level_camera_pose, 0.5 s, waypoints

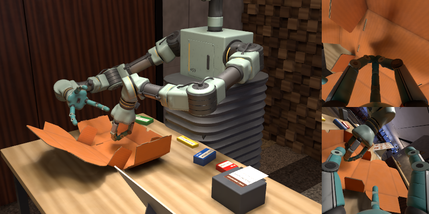R -286 493 1377, 61 4 -79, -73 -35 -58, 142, tips 0 -82 146, 71 41 146, -72 41 146. L -178 603 1333, -31 93 20, 95 31 7, 0, tips 0 7 146, 6 -5 147, -7 -4 146. Base. Camera 657, 0 34 94, 100 1 0
R428623594561504421427465442142t500500500i500500500m500500500 L455651583469593520595531507000t500500500i500500500m500500500 B500500500

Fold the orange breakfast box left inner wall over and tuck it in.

R432629587562504421427466441142t500501501i500500501m501500500 L454662583468593520595531508000t500496499i495503497m505503498
